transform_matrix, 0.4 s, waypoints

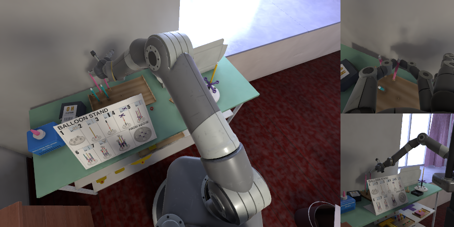R 639 656 240, 52 67 -53, 81 -59 5, 3, tips 0 -12 175, 30 119 162, 0 14 177, -30 117 163. Camera 5 166 938, 48 6 -87, 12 -99 0
matrix: 0.274 0.807 0.523 0.639 0.452 -0.588 0.671 0.656 0.849 0.052 -0.526 0.240; gripper: 0.003; thumb: 0.000 -0.012 0.175; index: 0.030 0.119 0.162; middle: 0.000 0.014 0.177; ring: -0.030 0.117 0.163

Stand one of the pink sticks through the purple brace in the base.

matrix: 0.303 0.766 0.567 0.639 0.433 -0.640 0.634 0.589 0.849 0.054 -0.526 0.291; gripper: 0.000; thumb: 0.000 0.012 0.161; index: 0.030 0.109 0.169; middle: 0.000 -0.026 0.153; ring: -0.030 0.105 0.171
